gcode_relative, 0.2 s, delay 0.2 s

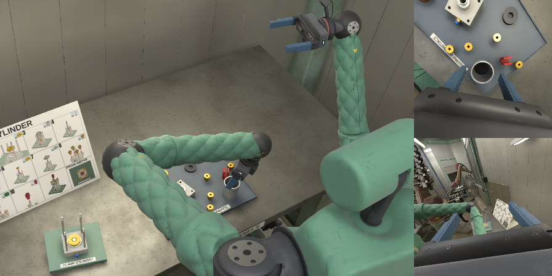R 731 -162 681, 7 99 -7, 100 -8 -6, 110. L 692 -88 106, 18 19 -97, 73 -69 0, 73. Base. Camera -383 644 1656, 60 -33 -73, -37 -92 12

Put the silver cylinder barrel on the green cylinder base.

T2 G91 G1 X-0.1 Y-0.3 Z-12.9
